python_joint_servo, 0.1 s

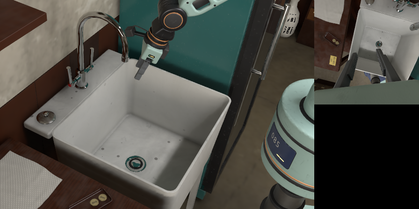R joints 17 28 -1 101 -5 32 6, 618 -194 1165, 30 -15 -94, -33 -94 4, 45. Torso joints 276. Camera 926 728 1917, -29 -69 -67, -95 30 10
arm.servo_j([0.291, 0.485, -0.010, 1.755, -0.091, 0.565, 0.101])
arm.gripper.move(0.045)
torso.move(0.276)

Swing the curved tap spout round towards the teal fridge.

arm.servo_j([0.348, 0.567, -0.049, 1.757, -0.079, 0.376, 0.114])
